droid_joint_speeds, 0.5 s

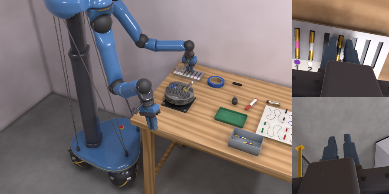R joints 54 13 114 0 -107 -112, 353 -596 962, 20 -27 -94, 82 -49 31, 16. L joints -14 27 70 -15 -93 76, 608 140 835, 12 23 -97, 89 -46 0, 17. Torso joints 691. Base. Camera 364 -1757 2039, -3 79 -61, 100 2 -2

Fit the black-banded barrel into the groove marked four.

[0.00, 0.00, 0.00, 0.00, 0.00, 0.00, 0.83, 0.01, -0.07, 0.19, 0.00, -0.12, -0.04, 0.83, 0.000, 0.000, 0.000, 0.000]
